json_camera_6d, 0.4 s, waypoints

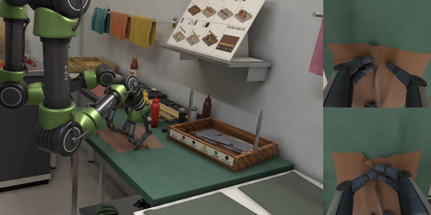R -91 134 1344, -10 95 28, -84 7 -54, 0, tips 0 -8 140, 12 3 143, -12 5 143. L -179 84 1471, -10 95 28, 84 -6 53, 27, tips 0 29 144, 12 -18 145, -12 -13 145. Base. Camera 532, 10 -95 -28
{"right": {"position": [-0.091, 0.134, 1.344], "rotation": [0.533, 0.291, -0.795, -0.840, 0.069, -0.538], "gripper": 0.000, "thumb": [0.000, -0.008, 0.140], "index": [0.012, 0.003, 0.143], "middle": [-0.012, 0.005, 0.143]}, "left": {"position": [-0.179, 0.084, 1.471], "rotation": [-0.525, -0.291, 0.800, 0.845, -0.064, 0.532], "gripper": 0.027, "thumb": [0.000, 0.029, 0.144], "index": [0.012, -0.018, 0.145], "middle": [-0.012, -0.013, 0.145]}, "base": [0.000, 0.000, 0.000]}

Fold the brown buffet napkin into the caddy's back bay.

{"right": {"position": [-0.091, 0.137, 1.345], "rotation": [0.533, 0.290, -0.795, -0.840, 0.067, -0.538], "gripper": 0.000, "thumb": [0.000, 0.003, 0.135], "index": [0.012, -0.010, 0.138], "middle": [-0.012, -0.005, 0.139]}, "left": {"position": [-0.181, 0.088, 1.472], "rotation": [-0.526, -0.293, 0.799, 0.844, -0.060, 0.533], "gripper": 0.000, "thumb": [0.000, 0.004, 0.137], "index": [0.012, 0.002, 0.139], "middle": [-0.012, 0.008, 0.139]}, "base": [0.000, 0.000, 0.000]}
